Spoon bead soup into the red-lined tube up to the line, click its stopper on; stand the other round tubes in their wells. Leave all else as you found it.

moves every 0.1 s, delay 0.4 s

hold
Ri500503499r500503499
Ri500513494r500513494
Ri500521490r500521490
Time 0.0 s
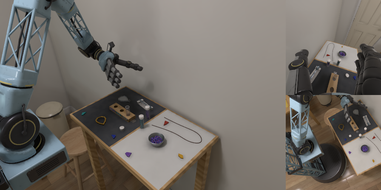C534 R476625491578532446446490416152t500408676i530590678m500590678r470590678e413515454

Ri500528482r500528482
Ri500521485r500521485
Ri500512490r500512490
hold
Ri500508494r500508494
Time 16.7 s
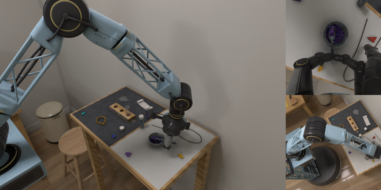C534 R521680428485597517536490593000t500486659i530601674m500509659r470601674e448534409

R483462536499493491500
R480466543498492488500
R476474547498491486500
R473482551498490485500
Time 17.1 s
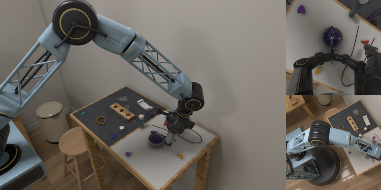C534 R520675432472594521535490593000t500486659i530601674m500509659r470601674e451536407

R472487552498489484500
R472493552498489484500e459483522
R471499552498490484500m500497499e463487524
R473505548498492484500
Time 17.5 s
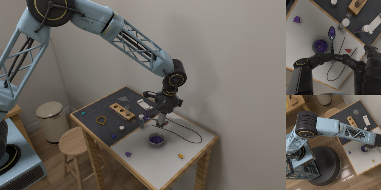C534 R511662448485597517523487596000t500486659i530601674m500509659r470601674e434523412

R477505543498493483500
R484504533499496484500t500504498
R490500524500498486500
R495498513500500490500t500504497
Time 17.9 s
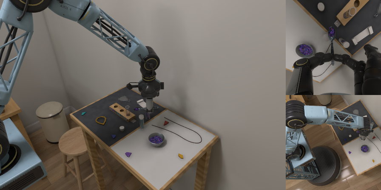C534 R500659468504599514506486599000t500486659i530601674m500509659r470601674e418516420

R496498508500500493500
hold
hold
hold
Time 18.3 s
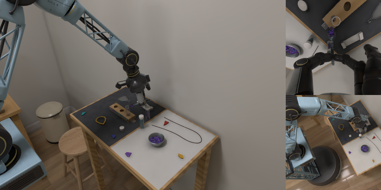C534 R493660482524596514497486599000t500486659i530601674m500509660r470601674e407514428

hold
hold
hold
R500500500499501500500
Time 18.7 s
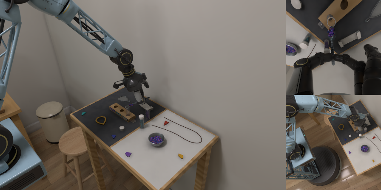C534 R492659484530594514496486599000t500487658i530601674m500509660r470601674e403513430

R499500500497501500500
R498501501493503499500
R497502501489504499500e486509527
R496502502486505498500
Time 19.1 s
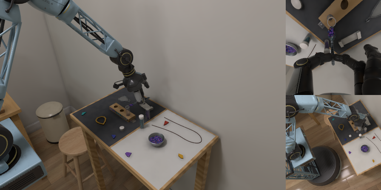C534 R492660484530594514496486599000t500487658i530601674m500509660r470601674e403513430

R496501501485506497500e482514535
R495498501489505493500
R495496501494503490500
R494493500498501487500
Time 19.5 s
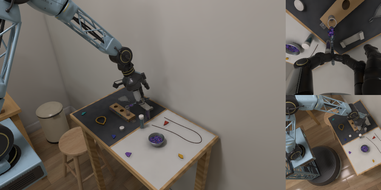C534 R491660484531595506499494600000t500487658i530601674m500509660r470601674e399515436

R494493500499500487500
R493494501499500487500
R494494500500500487500
R494494500500500487500
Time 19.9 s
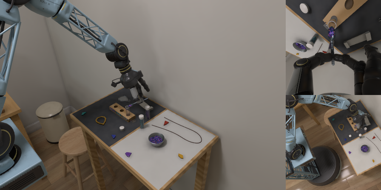C534 R490660484538592490506508599000t500487658i530601674m500509660r470600674e390519447

R494494500500500487500
R493494500500500486500
R492494500500500485500e444528532
R491493500500500485500e442535533
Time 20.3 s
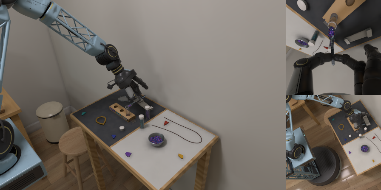C534 R488657484553584490507507599000t500487658i530601674m500509660r470600674e375520454

R492494499500500485500e440543534
R491494500500500485500e437551535
R490494500500500485500t500505497m500497500e439556532
R492495500500500486500e443559529
